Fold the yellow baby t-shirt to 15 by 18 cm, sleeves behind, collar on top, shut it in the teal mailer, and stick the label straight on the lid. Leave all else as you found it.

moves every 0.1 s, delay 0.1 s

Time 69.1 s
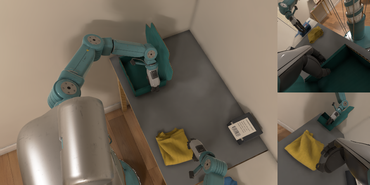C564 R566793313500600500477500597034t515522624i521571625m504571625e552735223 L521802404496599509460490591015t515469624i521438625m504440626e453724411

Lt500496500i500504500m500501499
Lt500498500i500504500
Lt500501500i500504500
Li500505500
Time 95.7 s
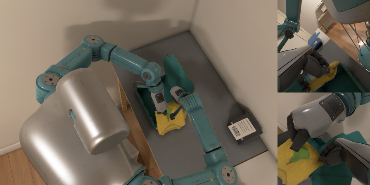C564 R549773371517598503463503593000t517545623i522557625m505551624e574730280 L527775358508600499458504591000t514468624i522452625m503453625e452727413

R493512518498501498500 L492512518497500499500
R493513517498501498500 L493512517497500499500
R493514516498500499500 L494512516498500499500
R493514516498500499500 L494513516498500499500
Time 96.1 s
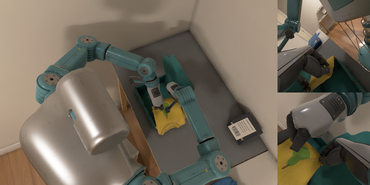C564 R546778378519598499464508593000t517545623i522557625m505551624e570732289 L524780365510599495458509590000t514468624i522452625m503453625e446730414

R494513516498500499500 L494513515498500499500
R494512515498501499500 L494512515498500499500
R494512514498501499500 L495510514498500499500
R494511514498500499500 L495510514498500499500
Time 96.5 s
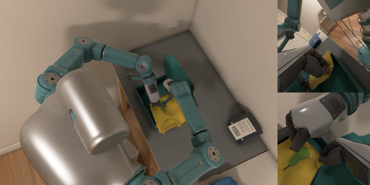C564 R544784385520598496465511593000t517545623i522557625m505551624e565733297 L522785372511599492459512590000t514467624i522452625m503453625e441732414

R495510513498500499500 L495510513498500499500
R495509513498500499500 L495509512498500499500
R495509512499501499500 L495509511498500499500
R495508511499501499500 L496508511498500499500
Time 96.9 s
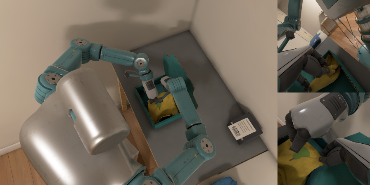C564 R541789391521597492465515592000t517545623i522557625m505551624e559734304 L520789377513599489459516590000t514467624i522452625m503453625e437734414

R496508509498500499500 L496507510
R497507508 L496506508499500500500e498499501
R497506507499500499500 L497506507499500500500
R498503505 L499503504
